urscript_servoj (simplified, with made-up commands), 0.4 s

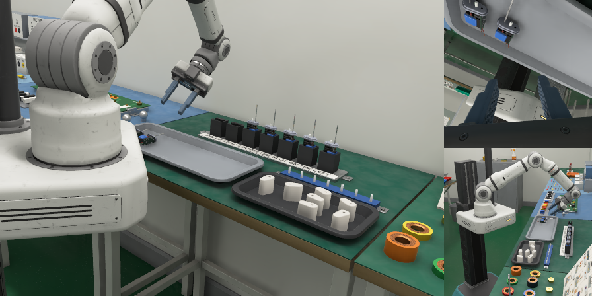R joints -54 55 81 14 91 -19, 293 421 914, -61 -43 -67, 78 -49 -40, 46. Torso joints 528. Base. Camera 97 -739 1212, 27 90 -33, 96 -26 7
servoj([-0.9503, 0.9520, 1.4111, 0.2490, 1.5894, -0.3266])
rq_move(148)
set_torso([0.528])
set_base([0.000, 0.000, 0.0000])

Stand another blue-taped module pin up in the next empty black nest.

servoj([-1.0213, 1.0379, 1.4442, 0.3264, 1.5078, 0.2798])
set_base([0.000, 0.000, 0.0003])
